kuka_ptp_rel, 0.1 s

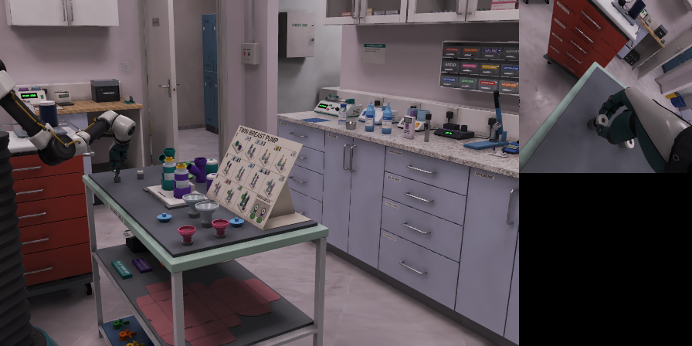R joints 20 25 87 52 -83 -49, 501 -309 67, 0 -1 -100, 64 77 -1, 17, tips 16 31 125, 24 64 126, 6 63 126, -10 40 63, -21 40 56. Torso joints 427. Base. Camera -1286 -1572 613, 91 32 -26, 33 -94 0

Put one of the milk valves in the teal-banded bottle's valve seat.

PTP_REL {A1 0.47, A2 2.30, A3 0.47, A4 1.88, A5 -0.92, A6 1.18}
GRIP(2.3)
SET_little({little_x -0.4, little_y 0.0, little_z -1.6})
